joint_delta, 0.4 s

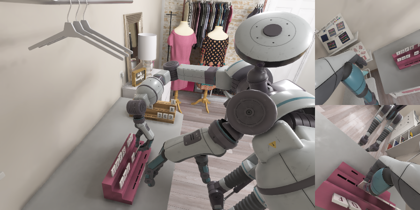R joints 105 44 -95 110 96 -74 -106, 613 -103 144, 40 8 -91, -89 26 -37, 1, tips 21 47 153, 29 68 154, 5 69 154. L joints 33 79 30 140 84 -98 44, 459 381 495, -1 -1 -100, -100 1 1, 119, tips 21 14 152, 30 -130 154, 6 -130 154. Torso joints 459. Base. Camera 529 699 894, -1 -87 -50, -100 -2 5

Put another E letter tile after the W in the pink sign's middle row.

R497496496501487505520499t501512496i500491497m500497499 Lt500500500 B500500500
